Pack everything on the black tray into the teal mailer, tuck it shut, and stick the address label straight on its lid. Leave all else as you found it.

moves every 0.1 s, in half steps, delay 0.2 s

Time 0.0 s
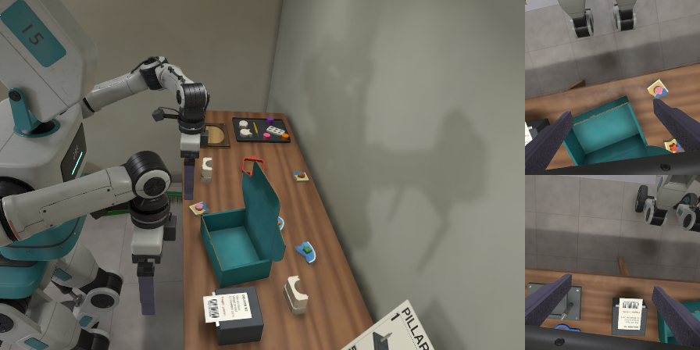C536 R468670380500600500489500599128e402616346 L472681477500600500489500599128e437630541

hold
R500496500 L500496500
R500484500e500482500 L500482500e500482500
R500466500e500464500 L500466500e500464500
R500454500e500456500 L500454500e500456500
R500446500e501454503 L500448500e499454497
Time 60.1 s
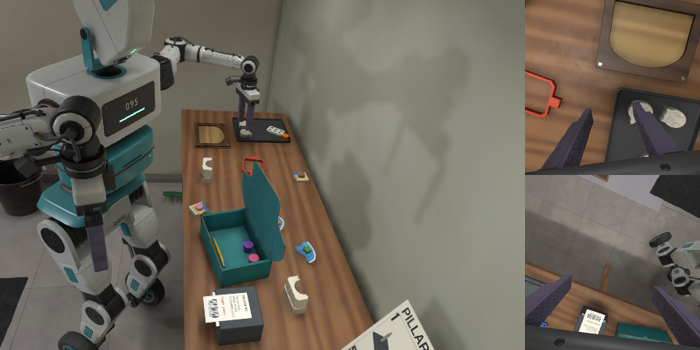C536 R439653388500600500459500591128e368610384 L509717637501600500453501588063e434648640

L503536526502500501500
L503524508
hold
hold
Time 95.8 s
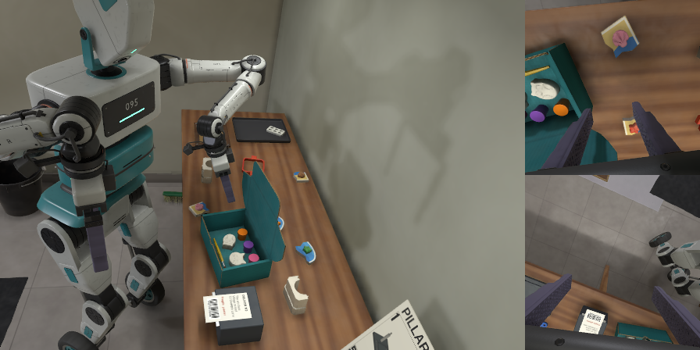C536 R440653388500600500459500591128e368610384 L501716515530595505479502598063e509632578

L531500603501512498500
L531500603502512496500
L531500606502512496500
L532500604501514498500
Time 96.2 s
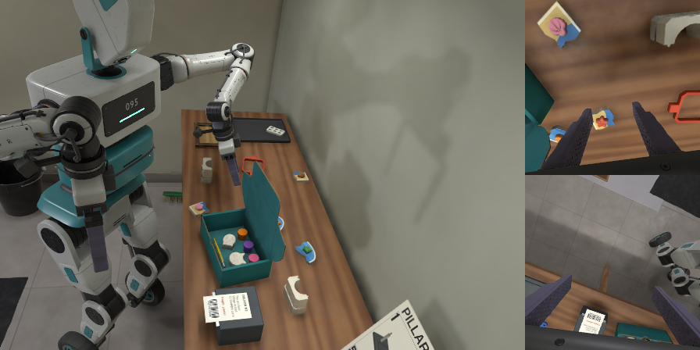C536 R440653388500600500459500591128e368610384 L507716537531595502489502599063e496634609

L532500604501514498500
L532500604502512496500
L532500604502512496500e379540544
L532500604502512496500
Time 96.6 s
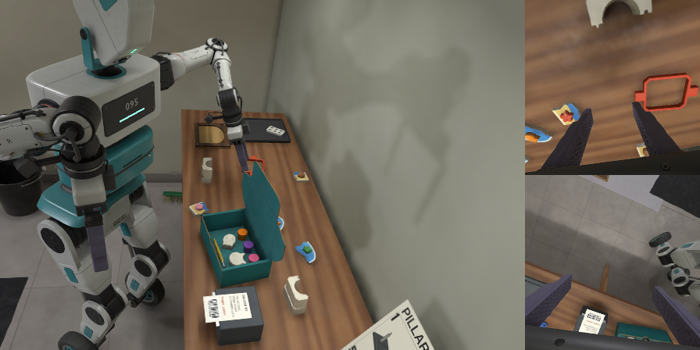C536 R440653388500600500459500591128e368610384 L514716560533594498499502600063e469641632

L532500604501514498500
L531500606503514499500
L532498604502514496500e440512505
L531498603502514496500e455514501
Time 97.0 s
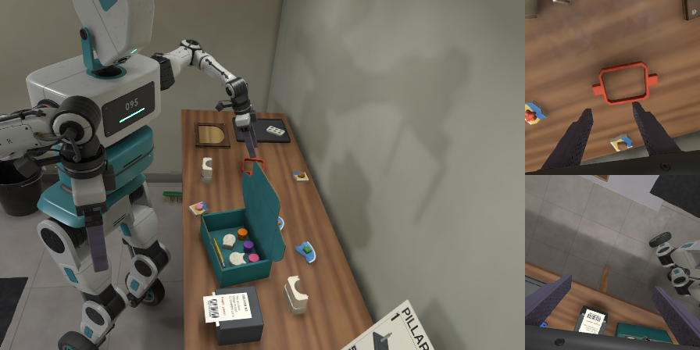C536 R439653388500600500459500591128e368610384 L521716583534594495508502600063e445648639

L531500603502512496500e470512499
L533500602502512496500e485504499
L533500602502514496500e494506499
L531500603502514496500e503506499
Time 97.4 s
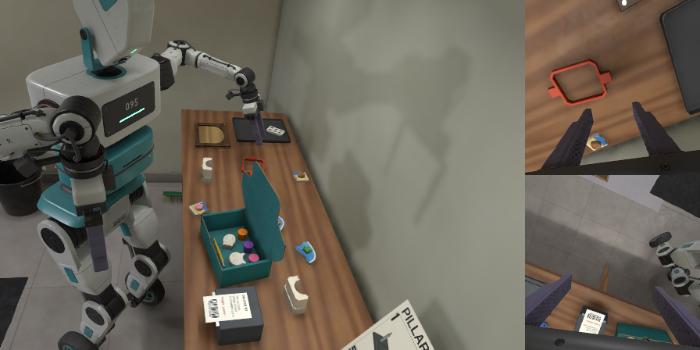C536 R439653388500600500459500591128e368610384 L528716605535593492518502598063e435650640

L531498603502512496500e518500500
L533498602501512498500e525502499
L533500602501514498500
L532502604504514497500
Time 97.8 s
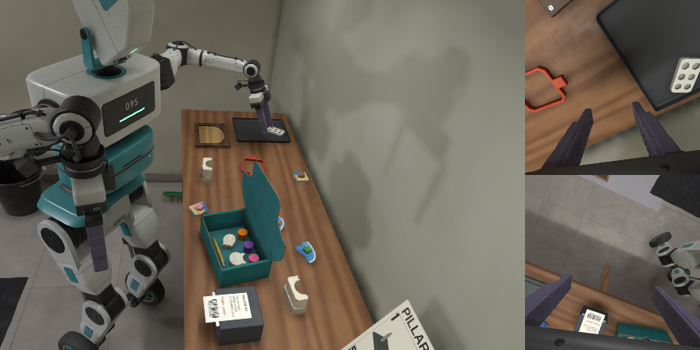C536 R439653388500600500459500591128e368610384 L536716631536592488529501596063e437651640

L531502603504512497500
L529510596502510496500
L526524585501510498500
L517534557503506499500
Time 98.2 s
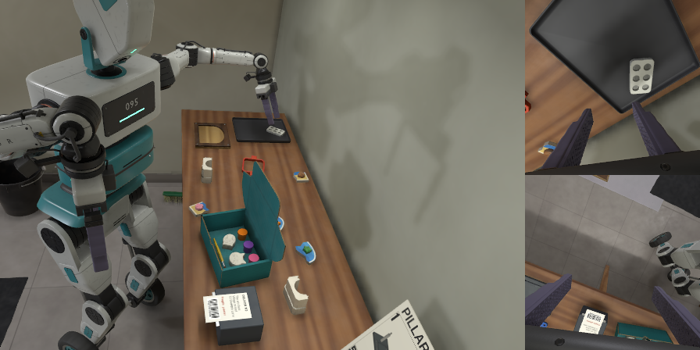C536 R439653388500600500459500591128e368610384 L543716653536592483539501592063e450649638

L509534528
L501524512503500499500
hold
hold
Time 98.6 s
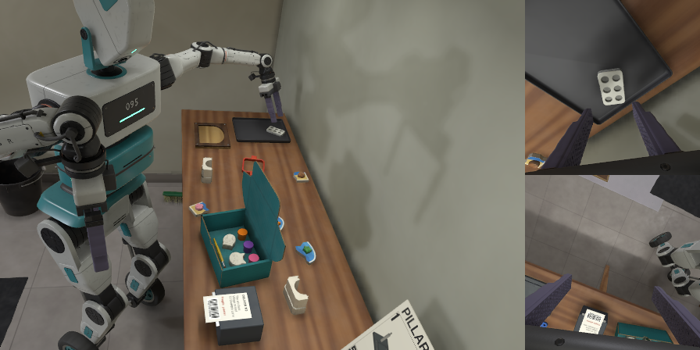C536 R440653388500600500459500591128e368610384 L546722663536591482542501591063e459647636

hold
L500520500
L501538498
L503546499500502500500
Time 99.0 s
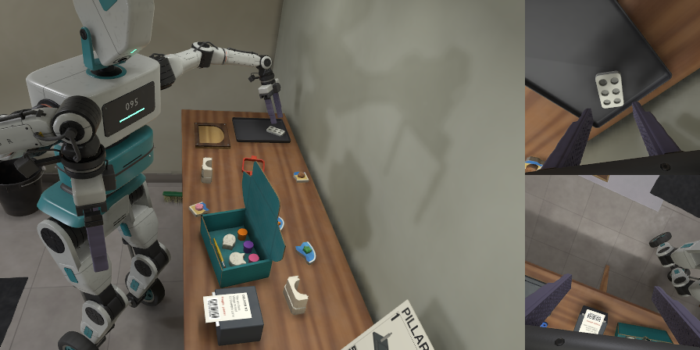C536 R440653388500600500459500591128e368610384 L546723663537591483543500591063e459647636

L503546499e530484488
L500540500e537474487
L499532502
L502518501
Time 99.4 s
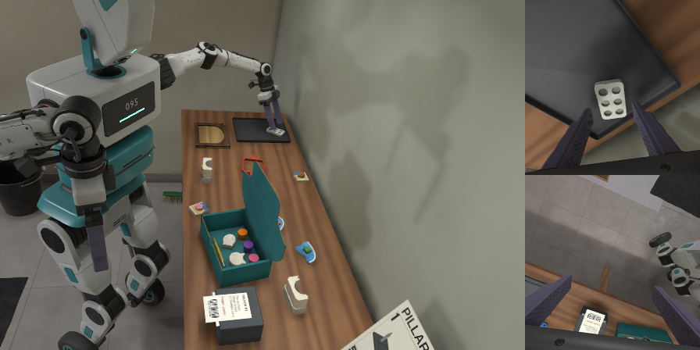C536 R440653388500600500459500591128e368609384 L547732663537591482543500590063e463646634

hold
L500500500
L500500500500500500496
hold
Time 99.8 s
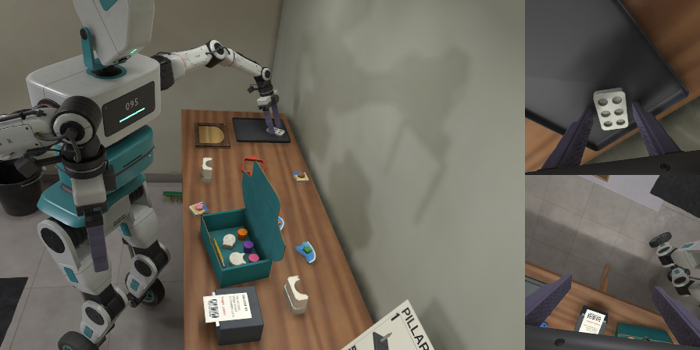C536 R440653388500600500459500591128e368609384 L547737663536591482543500590063e469643632

hold
hold
L500500500500500500496
hold
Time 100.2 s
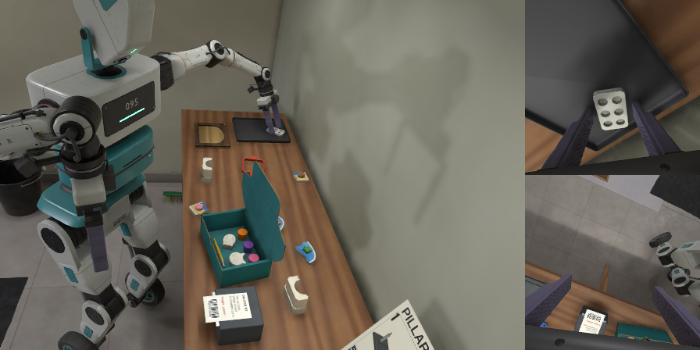C536 R440653388500600500459500591128e368609384 L546737663536592483543500590059e469643632

L500500500500500500496
hold
L500500500500500500496
hold
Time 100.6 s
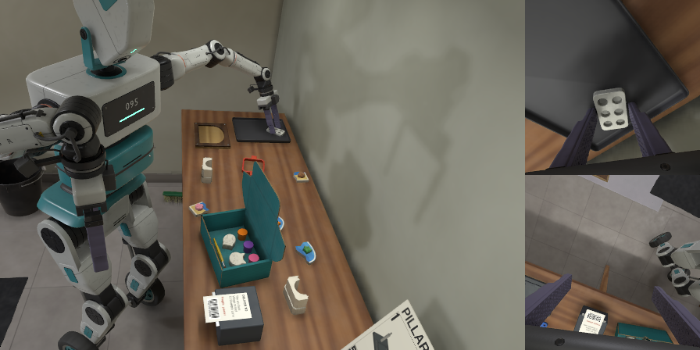C536 R440653388500600500459500591128e368609384 L546737663536592483543500590051e469643632

L500500500500500500496
hold
L500500500500500500496
hold
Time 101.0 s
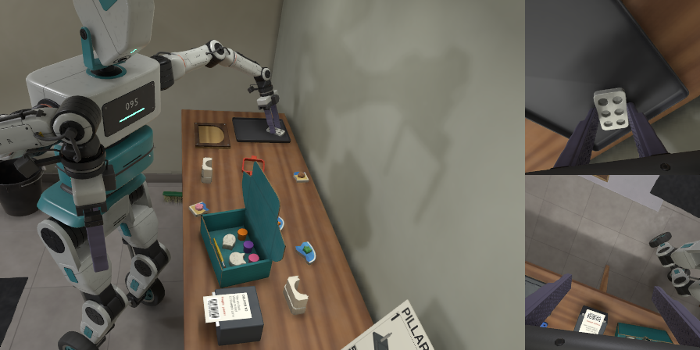C536 R440653388500600500459500591128e368609384 L546737663536592483543500590045e469643632

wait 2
L499478497
L499452497
L500426496
L496412489
L486420464501506503500
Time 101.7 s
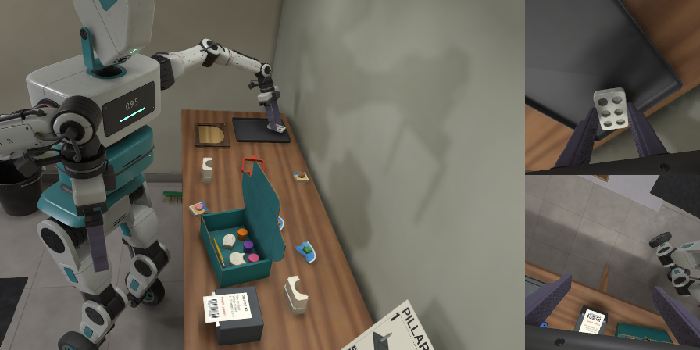C536 R439653388500600500459500591128e368609384 L547730662536591483543500590045e464644634

L476436435503510504500
L468460414505512504500
L463482400505514504500
L464496394504516506500
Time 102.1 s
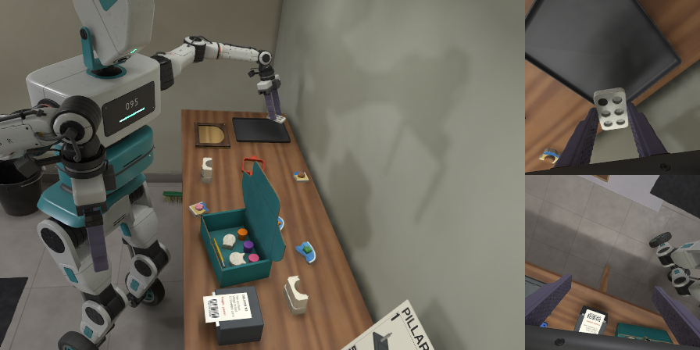C536 R440653388500600500459500591128e368609384 L543714653534592483547498588045e451644638

L462498393504516506500
L462498393504516506500
L462498393504514506500
L462496393504514506500
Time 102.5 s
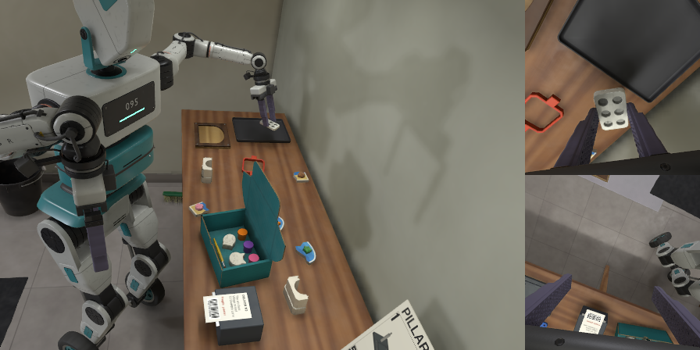C536 R440653388500600500459500591128e368609384 L533712628529595484557496582045e439641640

L462496393504516506500
L461496395502516505500e510498498
L463496396501514507500e519502498
L463496396504514506500e530500497
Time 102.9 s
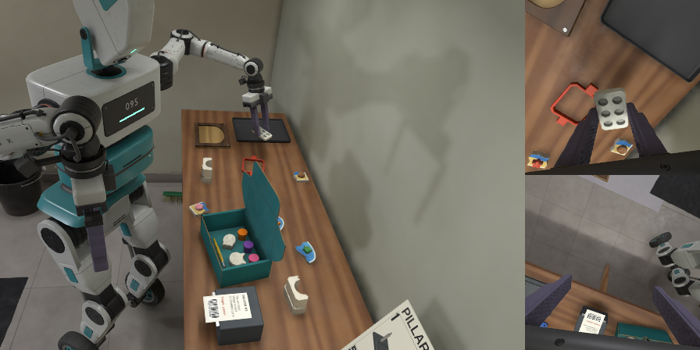C536 R440653388500600500459500591128e368609384 L526711607524596485565495576045e439639641

L463496396504514506500e540498495
L463496396504514506500e550500493
L463494396504516506500
L463494396504516506500
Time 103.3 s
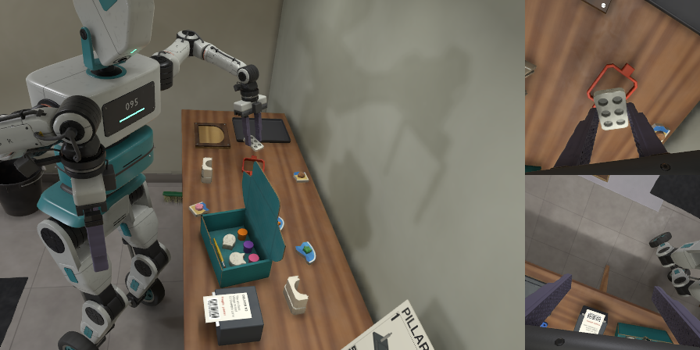C536 R439653388500600500459500591128e368609384 L517710582518598487573496568045e447639639

L462496398504514506500
L462496398504514506500
L465494397505514504500
L465494397506514505500
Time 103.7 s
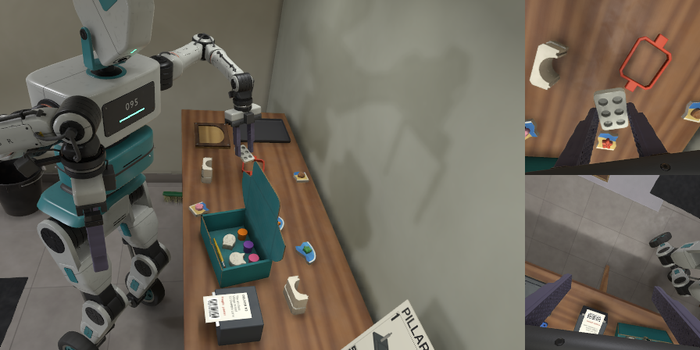C536 R440653388500600500459500591128e368610384 L509709562513598489580497560045e460639636

L462494398505514507500
Re500500500 L462496398504514506500e600496415
L462496398504514506500e593492403
L465494397502514505500e585494392
